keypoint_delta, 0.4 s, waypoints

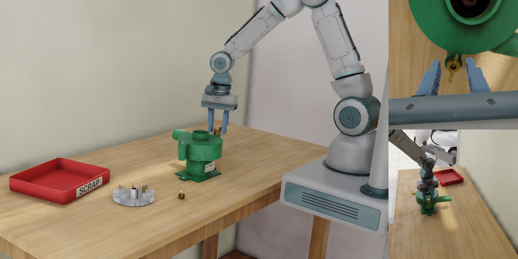R 104 438 1635, 0 100 0, -93 0 36, 36. Base. Camera 574, 2 26 97, 100 -6 0

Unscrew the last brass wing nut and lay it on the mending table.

R500500500466500513533500487 B500500500
